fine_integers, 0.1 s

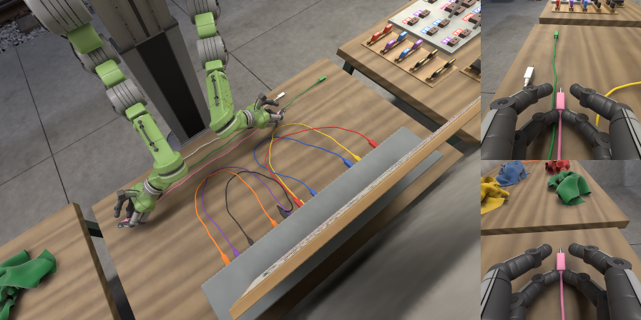R 504 -424 29, -6 -86 -50, -100 6 0, 20, tips 18 -18 146, 18 18 146, -18 9 143, -18 -9 143. L 493 214 30, -1 87 -50, 100 1 0, 20, tips 18 18 147, 18 -18 147, -18 -9 145, -18 8 145. Base. Camera 875 -154 710, -40 19 -90, 59 80 -10
50386,-42389,2875,15227,-16241,8789,1978,1842,-1823,14607,1842,1755,14642,-1842,873,14345,-1842,-921,14337,49296,21394,2951,-15705,-15915,-9071,2043,1842,1841,14698,1842,-1803,14667,-1842,-874,14520,-1842,826,14500,0,0,0

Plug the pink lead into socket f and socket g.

50461,-42351,4474,15226,-16240,8788,2015,1842,-1835,14611,1842,1760,14673,-1842,-825,13460,-1842,772,13447,49376,21434,4580,-15705,-15917,-9072,2025,1842,1836,14698,1842,-1869,14662,-1842,823,13626,-1842,-871,13603,-10,-1,-1
